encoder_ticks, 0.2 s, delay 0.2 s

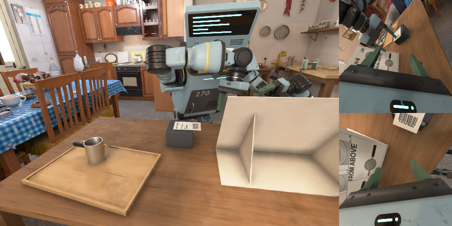R joints 144 27 -96 106 -78 99 159, 479 -125 143, 8 -20 -98, -99 -15 -5, 80. L joints 72 30 -25 116 -75 71 -98, 452 45 169, -7 -97 -24, -43 24 -87, 80. Torso joints 321. Base. Camera 1019 -518 389, -90 24 -37, 28 96 -3
3692,2355,950,3252,1165,3170,3856,80,2871,2385,1767,3371,1191,2851,928,80,321,0,0,2048

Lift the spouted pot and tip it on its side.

3710,2511,921,3352,1103,3224,3765,80,3020,2233,1675,3288,1147,2921,623,80,321,0,0,2048
